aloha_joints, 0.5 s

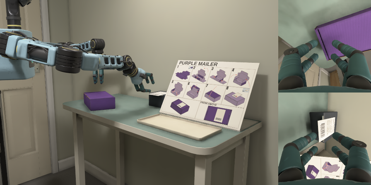R joints 75 41 -82 81 65 -33 18, 698 -134 930, 70 40 -59, 51 29 81, 33, tips 19 -25 131, 19 25 131, -19 25 131, -19 -25 131. L joints 82 39 -78 101 85 -98 137, 473 134 933, 0 0 -100, -25 -97 0, 30, tips 18 23 131, 19 -23 131, -19 -23 131, -19 23 131. Torso joints 653. Base. Camera 266 -1377 1126, 29 94 -17, 96 -29 0
[1.437, 0.673, -1.368, 1.759, 1.487, -1.707, 2.393, 0.27, 0.018, 0.023, 0.131, 0.019, -0.023, 0.131, -0.019, -0.023, 0.131, -0.019, 0.023, 0.131, 1.309, 0.713, -1.432, 1.411, 1.130, -0.580, 0.313, 0.30, 0.019, -0.025, 0.131, 0.019, 0.025, 0.131, -0.019, 0.025, 0.131, -0.019, -0.025, 0.131, 0.653, 0.000, 0.000, 0.000]

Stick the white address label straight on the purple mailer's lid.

[1.437, 0.673, -1.368, 1.758, 1.487, -1.707, 2.392, 0.27, 0.019, 0.023, 0.131, 0.019, -0.023, 0.130, -0.019, -0.023, 0.131, -0.019, 0.023, 0.131, 1.010, 0.729, -1.247, 1.439, 0.610, -0.276, 0.598, 0.14, 0.019, -0.016, 0.129, 0.019, 0.010, 0.127, -0.019, 0.010, 0.127, -0.019, -0.010, 0.127, 0.653, 0.000, 0.000, 0.000]
